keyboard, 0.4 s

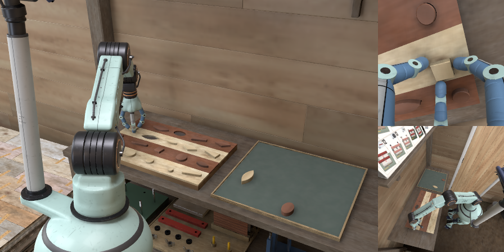R -271 862 1599, 0 100 0, -15 0 99, 40, tips 0 -29 147, 24 14 146, -24 13 146. Base. Camera 904, -1 48 88, 100 3 0

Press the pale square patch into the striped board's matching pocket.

> a2 r9 s2 middle -1 1 0
